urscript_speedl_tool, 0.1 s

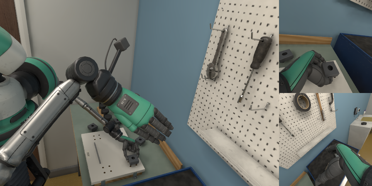R 61 277 431, 40 67 63, 77 13 -63, 96, tips 15 -12 123, 21 106 124, 4 106 125, -13 107 122, -28 104 102. L 49 819 832, 27 67 -69, -92 -3 -39, 32, tips 15 -13 125, 15 -77 125, 6 -45 63, -10 -43 56, -22 -42 51. Base. Camera 852, 5 44 90, 99 -11 0

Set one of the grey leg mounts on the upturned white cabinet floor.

speedl(in_tool([0.000, 0.000, 0.000, 0.00, 0.00, 0.00]), a=5) # right
rq_move(0) # right
set_thumb([0.000, 0.000, 0.000]) # right
set_index([0.000, 0.000, 0.000]) # right
set_middle([0.000, 0.000, 0.000]) # right
set_ring([0.000, 0.000, 0.000]) # right
set_little([0.000, 0.000, 0.000]) # right
speedl(in_tool([0.001, 0.013, 0.015, 0.01, -0.02, 0.10]), a=5) # left
rq_move(210) # left
set_thumb([0.000, 0.000, 0.000]) # left
set_index([0.000, 0.000, 0.000]) # left
set_middle([0.000, 0.000, 0.000]) # left
set_ring([0.000, 0.000, 0.000]) # left
set_little([0.000, 0.000, 0.000]) # left
set_base([0.000, 0.000, 0.00])
